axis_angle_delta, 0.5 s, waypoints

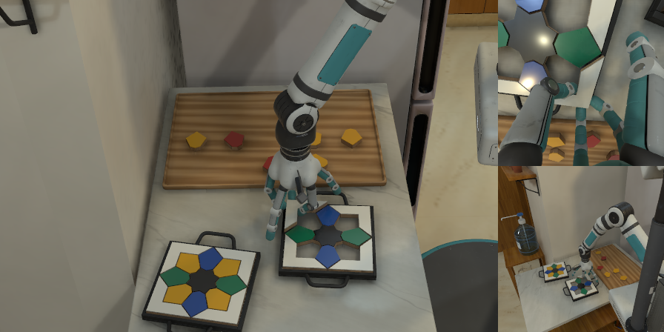R 516 238 39, 2 -1 -100, 79 -61 2, 29, tips 0 -21 146, 95 -31 142, 14 18 146, -14 19 146, -96 -31 142. Base. Camera 347 1320 1138, 17 -72 -67, -98 -20 -4

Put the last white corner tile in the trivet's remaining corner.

position: -0.1 0.0 -0.2; gripper: 1.4; thumb: 0.0 0.5 -0.2; index: 0.0 0.0 0.0; middle: -0.2 -0.4 -0.2; ring: 0.2 -0.3 -0.1; little: 0.0 0.0 0.0
base: 0.0 0.0 0.0
